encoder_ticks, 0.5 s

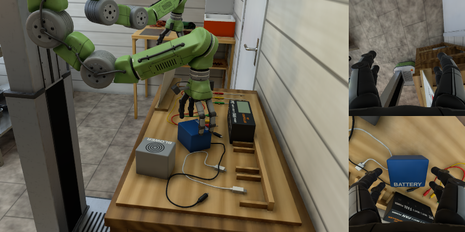R joints -9 -4 39 77 121 147 5, 485 -133 97, 0 0 -100, -57 82 0, 105, tips 19 -60 146, 18 60 146, -18 61 146, -18 -61 146. L joints 57 -4 70 44 117 136 -127, 298 612 168, -14 13 -98, 95 -25 -17, 126, tips 18 74 147, 18 -74 147, -18 -74 147, -18 74 147. Torso joints 826. Base. Camera 515 -992 535, -10 89 -44, 99 13 3
1946,1997,2495,2928,3421,3720,2103,105,19,-60,146,18,60,146,-18,61,146,-18,-61,146,2693,1997,2844,2550,3385,3599,607,126,18,74,147,18,-74,147,-18,-74,147,-18,74,147,826,0,0,2048

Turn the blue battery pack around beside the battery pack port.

1942,2026,2399,2939,3499,3614,2199,103,18,-60,146,18,59,147,-18,59,146,-18,-60,146,2692,1997,2844,2550,3384,3599,607,126,18,74,147,18,-74,147,-18,-74,147,-18,74,147,826,0,0,2048
